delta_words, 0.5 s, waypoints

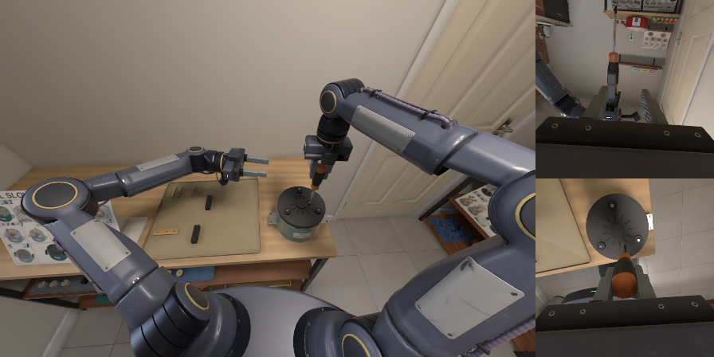R 152 384 369, -1 100 -1, 100 1 -6, 28. L -11 403 420, 99 5 -11, 11 0 99, 48. Base. Camera 1593, 0 74 68, 100 0 0

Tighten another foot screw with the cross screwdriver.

R left 19 ccw 56 close 10 L right 0 tipaway 0 B500500500
